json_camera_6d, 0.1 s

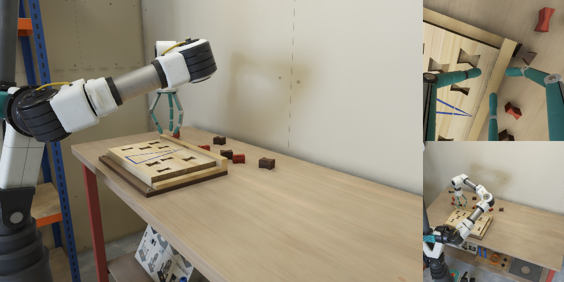R -164 -43 1234, 1 96 26, 90 -12 42, 49, tips 0 -31 199, 27 15 200, -27 15 199. Base. Camera 1215, -2 -97 -26
{"arm": {"position": [-0.164, -0.043, 1.234], "rotation": [-0.433, -0.232, 0.871, 0.901, -0.122, 0.416], "gripper": 0.049, "thumb": [0.000, -0.031, 0.199], "index": [0.027, 0.015, 0.200], "middle": [-0.027, 0.015, 0.199]}, "base": [0.000, 0.000, 0.000]}

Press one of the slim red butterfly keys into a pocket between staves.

{"arm": {"position": [-0.088, -0.039, 1.217], "rotation": [-0.349, -0.236, 0.907, 0.937, -0.109, 0.332], "gripper": 0.050, "thumb": [0.000, -0.032, 0.199], "index": [0.027, 0.015, 0.200], "middle": [-0.028, 0.015, 0.199]}, "base": [0.000, 0.000, 0.000]}
